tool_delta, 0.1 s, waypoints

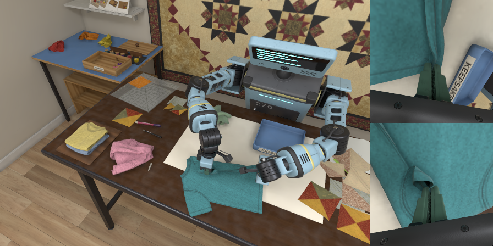R 87 864 631, 0 100 0, -26 0 -97, 3. L 323 871 641, 16 78 60, 20 -62 76, 2. Base. Camera 900, -1 68 74, 100 1 0

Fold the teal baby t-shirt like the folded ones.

R500499500500500500497 L501500500501500500498 B500500500
